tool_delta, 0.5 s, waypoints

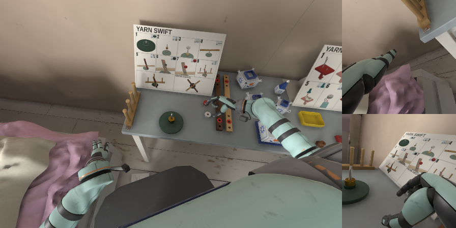R 201 588 361, -60 79 -10, -49 -26 83, 28, tips 13 11 105, 13 68 105, 5 36 62. L -240 618 134, -12 99 -7, 49 0 -87, 24, tips 47 -87 63, 23 -120 82, 4 -127 88. Base. Camera 671, 3 87 49, 100 -4 0

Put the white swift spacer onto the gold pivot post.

R459478487475501563500t500500500i500500500m500500499 L500500500500500500501t500500500i500499499m500497496 B500500500
